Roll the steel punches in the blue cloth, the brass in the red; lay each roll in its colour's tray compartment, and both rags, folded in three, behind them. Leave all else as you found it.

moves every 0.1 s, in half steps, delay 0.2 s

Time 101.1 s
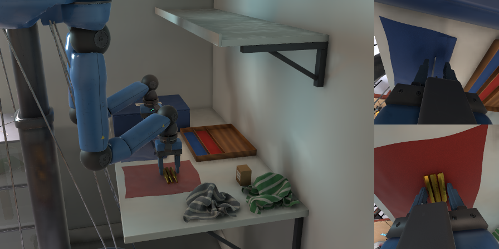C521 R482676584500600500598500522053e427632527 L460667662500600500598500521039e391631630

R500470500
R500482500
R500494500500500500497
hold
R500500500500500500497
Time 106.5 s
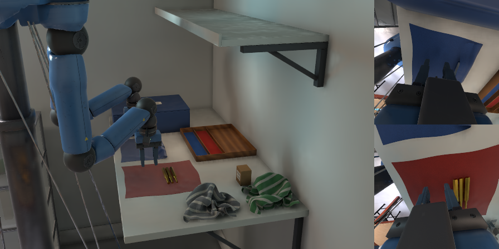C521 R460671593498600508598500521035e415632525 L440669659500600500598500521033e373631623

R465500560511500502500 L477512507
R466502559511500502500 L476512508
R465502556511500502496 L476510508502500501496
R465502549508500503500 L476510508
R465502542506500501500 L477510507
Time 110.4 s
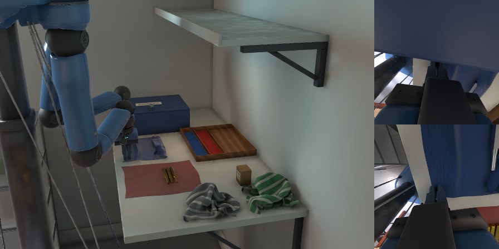C521 R436679621496598519598500521007e418632533 L429679664499600504598500521002e365628615

R503506499499500502507
L502504501500500500497
R503506499500500500500
R502506501500500500497
R500506500
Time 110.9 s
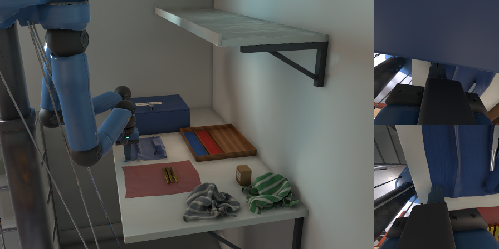C521 R437679621496598519598500521003e418632534 L429679664500600503598500521003e366629615

hold
R500506500500500500504
hold
R500506500500500500490
hold
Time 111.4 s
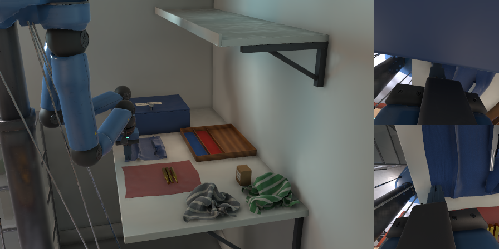C521 R437679621496598519598500521000e418632534 L429679664500600503598500522000e366629615

hold
hold
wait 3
R504496500497500501500 L503496502
R507490500494500499516 L506490501497500501516
R510490504494500499500 L511490502
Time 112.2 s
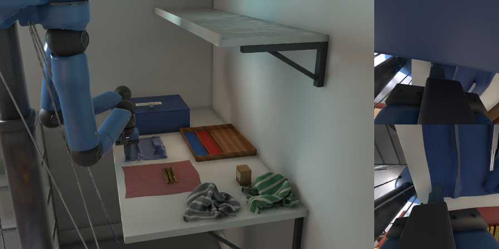C521 R437678621496598518598500521000e418632534 L430679664499600503598500522000e366629615

R508494503496500500532 L512492503497500501532
R504496500 L511496502
R502498501498500499500 L506498501498500499500
L504500500
R500504500 L503502502
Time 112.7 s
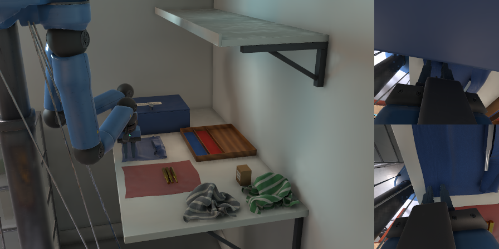C521 R439677621497599514598500521032e419631537 L432677665499600501598501521032e369630617

R500510500 L502506501
R500512500 L500510500
R500512500 L500512500
R500510500 L500512500
R500510500 L500508500
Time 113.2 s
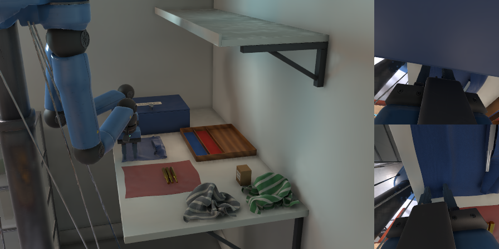C521 R439679621497599514598500521032e419631537 L433679665499600501598500521032e369630618

hold
hold
R500510500499500502495 L500508500499500502495
R502510501500500500490 L502508501499500502490
R503510499500500500490 L503508499500500500490
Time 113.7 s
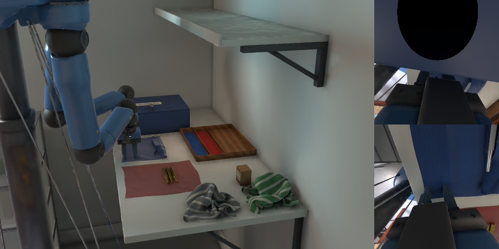C521 R439679621497599514598500521031e419631537 L433679665499600501598501521032e369630618

R504510500500500500490 L503508499500500500492
R504510500500500500495 L503508502
R504510500499500502493 L503508502500500500496
L503508502
R504510500500500500496 L503508502500500500496
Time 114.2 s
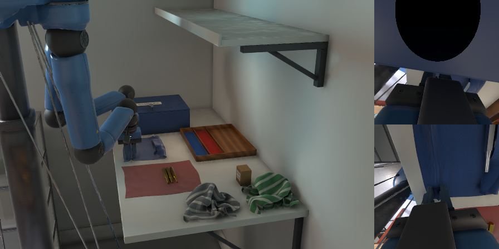C521 R440679622497599514598500521015e420631538 L433679665500600501598500521015e370630618

L504508500
R504510500500500500497 L504508500500500500497
R506510499
R506510499499500502497 L503508502500500500497
L505508503
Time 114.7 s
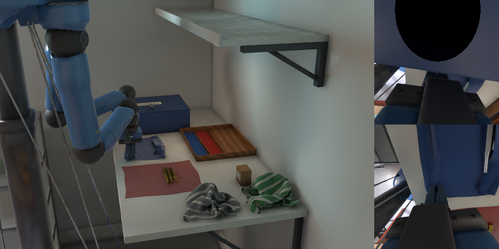C521 R441679622497599515598500521003e420631538 L434679665500600501598500521002e370630619

R504510498
hold
hold
hold
hold
L502508501
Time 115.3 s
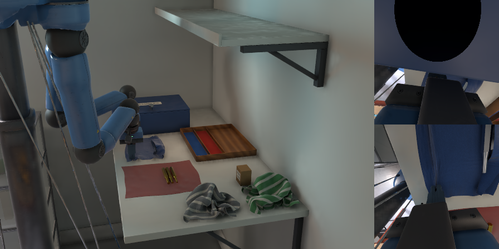C521 R441679622496599514598501521002e420631538 L434679665500600501598500521002e370630619

hold
hold
hold
hold
hold
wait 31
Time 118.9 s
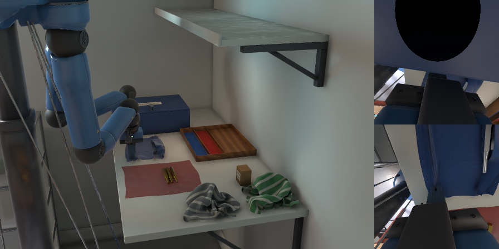C521 R441679622496599514598501521002e420631538 L434679665500600501598500521002e370630619

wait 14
R506504499498500499500 L506500501
R507496500498500496500 L508494503501500498500
R511488502 L510484504
R511480502498500496500 L511476502500500496500
R515476502499500494500 L515474502
R518472504499500494500 L517472503500500496500
R523470505498500496500 L523470505500500496500
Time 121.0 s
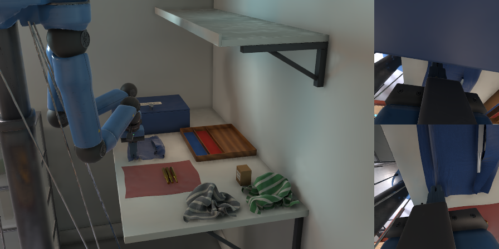C521 R444676622499599513598498521002e420631540 L437676666502600501598498521002e372630620

R527470505498500496500 L529472506500500496500
R531474507498500496500 L533476507
R533480507495502497500 L533480507
R535486508 L535484508
R539488510496500500500 L541488509
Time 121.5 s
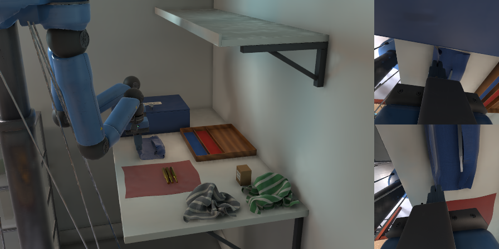C521 R451668624503599511598495521002e423630545 L444668668505600501598495521002e378631625

R544492509 L546492510
R546494510496500500500 L547494511
R546496510494500501500 L546496510499500502500
R546498510 L541498509
R546502510496500502500 L535502508500500504500
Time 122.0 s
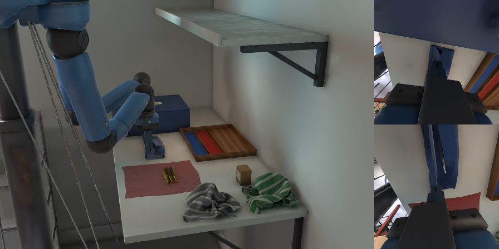C521 R464665627503600506598496521002e429627553 L457665671504600501598496521002e389632632

R549506509494500506500 L532506506499500506500
R550512510494500510500 L527512505496500510500
R547518511494500513500 L526518507497500512500
R543520510496500514500 L525520506498500515500
R537520509496500514500 L521522504497500517500
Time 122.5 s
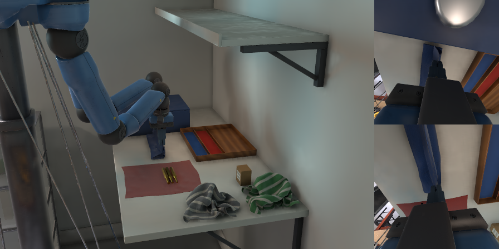C521 R476668629497600501598503521002e438622562 L465667672498600499598503521002e400630637

R527522505495500516500 L520522503497500517500
R521522504494500513500 L520522503496500514500
R517522503495500511500 L515522502498500511500
R511518502497500508500 L511518502499500509500
R504510500500500504500 L506510501
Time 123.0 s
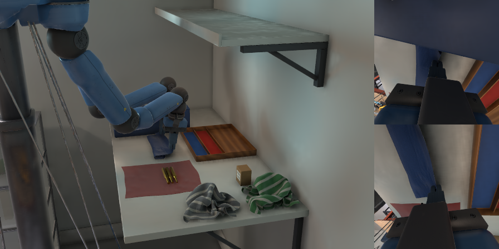C521 R484674631482598496596519521002e448615569 L472674673482598496596519521002e411627642

hold
hold
hold
R500500500
R502502501499500497500 L500502500499500497500
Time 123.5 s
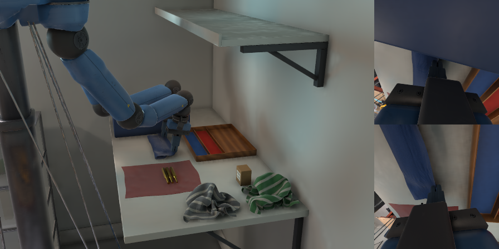C521 R485676631480598496596521521002e449614570 L472676674480598496596520521002e412627642

R502504501501500491500 L502504501500500493500
R500506500504500486500 L502508501503500488500
R501508498503500483500 L502508501504500482500
R504508500504500482512 L504508500506500480512
R509508501504500482500 L509506501504500482500
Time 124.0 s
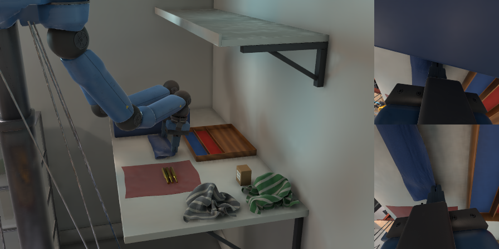C521 R485677631487599497597513521002e446616568 L473677674487599497597514521002e408628641

R515506502503500483524 L515506502503500483524
R518504504 L518504504
R518500504 L518502504
R520500506 L518500504
R518500504 L520500503
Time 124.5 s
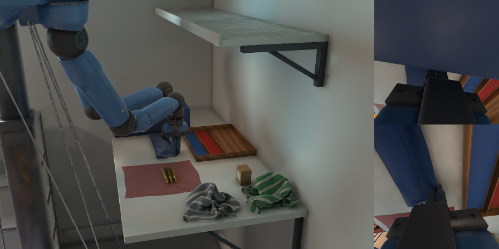C521 R489679632500600500598500521020e444618567 L476678675500600500598500522022e405629640

R518500504 L520498503
R518498504 L518498504
R517498503 L517498503
R512496503 L512498503
R511488502 L511488502
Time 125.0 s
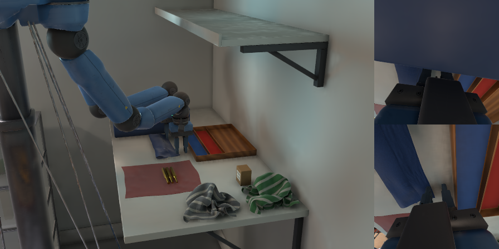C521 R494679633500600500598501521026e448615569 L482678676500600500598500521026e410628641

R504478500 L506478501
R498466499 L498466499
R494462499 L494460499
R492464497 L491462499
R492470497 L491470499
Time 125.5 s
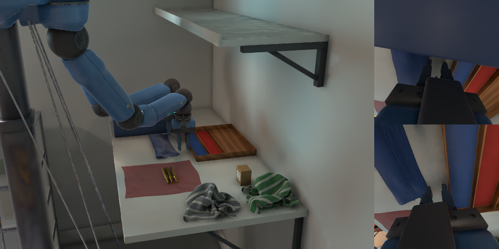C521 R495673634500600500598500521026e448614569 L483673676500600500598500522026e412627642

R496482500
L498496499
hold
hold
R483508497501500498491 L488508497500500500491
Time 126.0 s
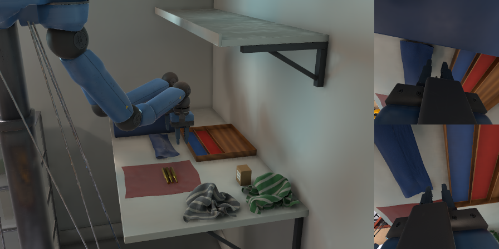C521 R494668633500600500598500521026e447615569 L482668676500600500598500522026e411627642

R467516493501500498483 L475516494500500500483
R457522490 L467520493
R455522489500500500474 L465522492500500500474
R461524490 L469524493
R473524495 L480524494
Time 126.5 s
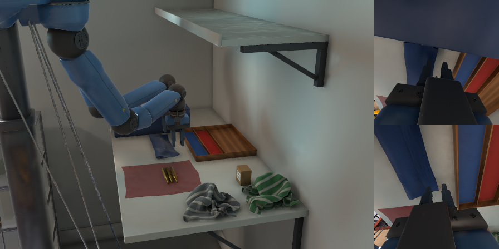C521 R487671632500600500598500521013e442619565 L476671675500600500598500522022e405629639

R488524497 L489524498
R496524500 L497524501
R500520500 L500520500
R500514500 L500514500
R503508499 L503506499
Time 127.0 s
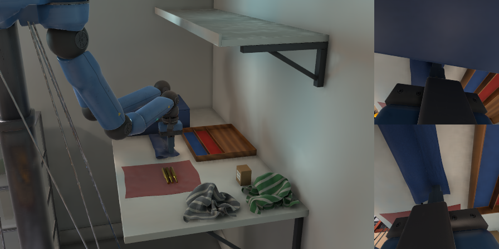C521 R482678631500600500598500521000e439621563 L472678674500600500598500522000e402630638

R504502500 L504502500
R511502502 L510502504
R514504504 L514502504
R518504504 L518502504
R521502504 L521502504
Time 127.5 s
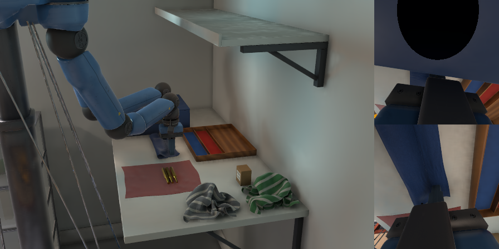C521 R484679631500600500598500521000e441620564 L474679674500600500598500522000e403630639

R524502503 L523502505
R526502504 L526502504
R527502505 L527502505
R527502505 L527502505
R527502505 L526502507
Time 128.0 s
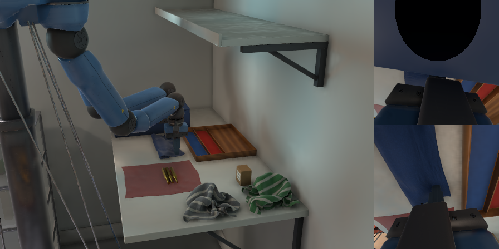C521 R490679633500600500598500521000e445617567 L480679675500600500598500522000e409628641

R525502506 L525502506
R521502504 L521502504
R520502503 L518502504
R517502503 L516502505
R512502503 L512500503
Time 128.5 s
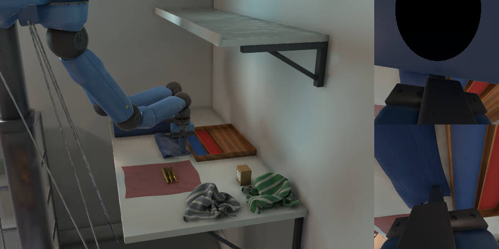C521 R496679634500600500598500521000e449614570 L486679677500600500598500522000e415626643

R508496503 L506496501
R504488500 L503488499
R498474499 L498474499
R491464499 L494464499
R488462500 L488462497
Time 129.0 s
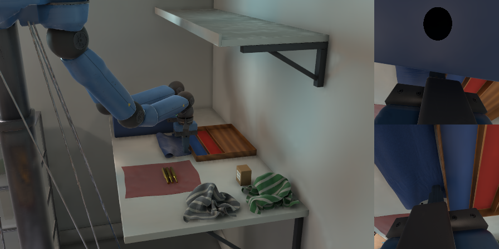C521 R498677634500600500598500521000e450613570 L488677677500600500598500522000e416625644

R489468498 L488466497
R492480497 L494480499
R498494499
hold
hold
